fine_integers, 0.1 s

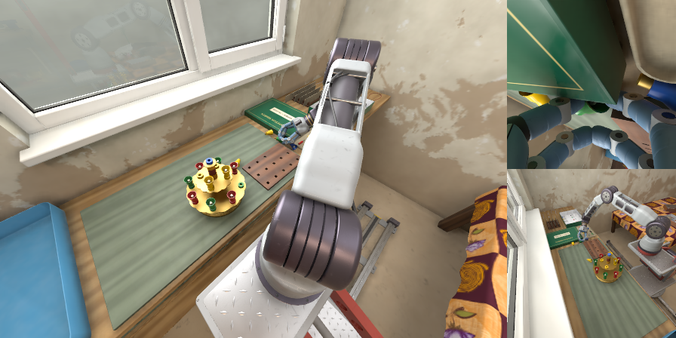R 686 -469 36, 50 56 -66, -86 39 -32, 16, tips 19 -12 144, 18 20 148, -18 5 142, -18 -5 141. Base. Head -43 49. Camera 260 137 617, 48 -45 -76, -68 -73 0
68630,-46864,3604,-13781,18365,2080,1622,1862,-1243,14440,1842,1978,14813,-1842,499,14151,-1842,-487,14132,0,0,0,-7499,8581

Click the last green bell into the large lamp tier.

68597,-46844,3559,-13776,18370,2098,251,1860,-216,14153,1842,-530,13655,-1842,-255,13854,-1842,255,13841,0,14,-1,-7502,8580
